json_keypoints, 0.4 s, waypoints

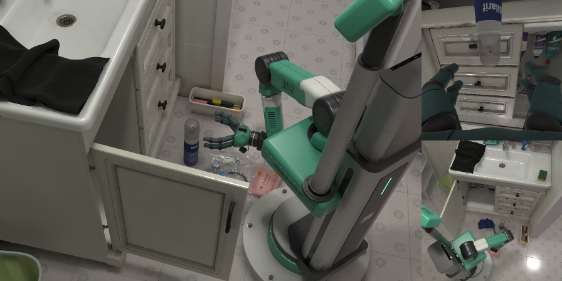R 488 111 255, 78 61 -9, -62 79 0, 118, tips 18 -67 146, 18 67 147, -18 67 147, -18 -67 147. Camera -491 870 1761, 49 -38 -79, -55 -83 6
{"arm": {"points": [394.2, 37.4, 265.3, 530.8, 56.7, 254.4, 445.9, 165.3, 254.9], "thumb": [18.4, -66.8, 146.4], "index": [18.4, 67.0, 147.0], "middle": [-18.4, 67.0, 147.0], "ring": [-18.4, -67.0, 147.0]}}

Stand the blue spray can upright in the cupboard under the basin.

{"arm": {"points": [394.6, 37.2, 220.8, 531.3, 56.4, 210.0, 446.2, 165.3, 210.5], "thumb": [18.4, -67.0, 147.0], "index": [18.4, 67.4, 146.9], "middle": [-18.4, 67.4, 146.9], "ring": [-18.4, -67.4, 146.9]}}
